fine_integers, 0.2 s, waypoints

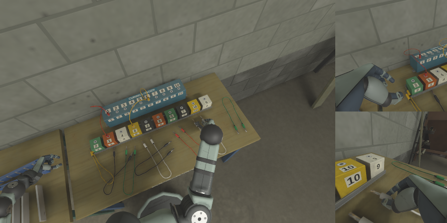R 504 -516 826, 65 12 -75, 17 -99 -1, 1, tips 13 30 105, 13 52 105, 5 37 55, -8 34 50. L 506 303 1080, 8 -57 -82, -99 -14 0, 16, tips 13 -19 104, 12 -59 105, 5 -36 62, -8 -34 55. Base. Camera 121 -171 1915, 45 -12 -89, -37 -93 -6
50413,-51575,82605,-28660,-2424,-10820,137,1331,3037,10460,1292,5189,10546,535,3678,5538,-839,3401,5005,50616,30319,107953,20103,-17495,6375,1584,1256,-1947,10446,1240,-5936,10543,533,-3648,6212,-830,-3395,5526,0,0,0

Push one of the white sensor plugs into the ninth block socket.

49468,-51284,84413,-28974,-2992,-10442,0,1334,3775,10254,1386,4472,10352,535,3778,5438,-839,3501,4805,50604,30330,107940,20099,-17490,6380,1543,1235,-1928,10446,1228,-5900,10528,528,-3680,6199,-833,-3395,5536,-1,1,2
